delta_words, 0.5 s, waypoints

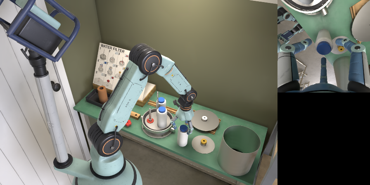R 196 1063 923, 0 100 0, 100 0 -1, 73, tips 0 -45 146, 39 22 147, -39 22 147. Base. Camera 1203, -3 65 76, 100 5 0

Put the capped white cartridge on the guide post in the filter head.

R left 1 down 13 tipright 5 open 2t500499500i501501500m499501500
